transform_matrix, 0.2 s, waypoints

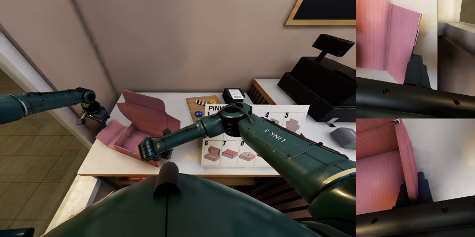R 410 43 22, 45 -20 -87, -41 -91 -1, 10. L 554 381 67, 2 7 -100, 41 91 7, 0. Base. Head -4 47. Camera 106 -5 577, 68 -4 -73, -6 -100 0
right matrix: 0.791 -0.409 0.455 0.410 -0.359 -0.913 -0.197 0.043 0.495 -0.007 -0.869 0.022; gripper: 0.010
left matrix: -0.912 0.410 0.024 0.554 0.410 0.909 0.070 0.381 0.007 0.074 -0.997 0.067; gripper: 0.000
base: 0.000 0.000 0.000
head: -0.063 0.817

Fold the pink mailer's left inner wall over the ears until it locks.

right matrix: 0.777 -0.405 0.482 0.411 -0.345 -0.914 -0.211 0.036 0.526 -0.002 -0.850 0.005; gripper: 0.009
left matrix: -0.912 0.410 0.015 0.545 0.410 0.910 0.063 0.359 0.012 0.064 -0.998 0.070; gripper: 0.015
base: 0.000 0.000 -0.001
